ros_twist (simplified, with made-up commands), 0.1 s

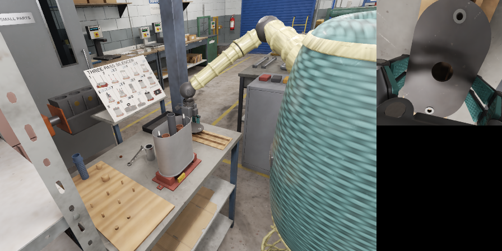R 607 -535 36, -1 0 -100, -27 -96 0, 105. Base. Camera 240 414 627, 33 -81 -49, -94 -33 -7

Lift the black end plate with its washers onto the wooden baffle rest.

twist: {linear: {x: 0.000, y: 0.000, z: 0.000}, angular: {x: 0.00, y: 0.00, z: 0.00}}
gripper: {position: 0.095}
cmd_vel: {linear: {x: 0.000, y: 0.000}, angular: {z: 0.00}}
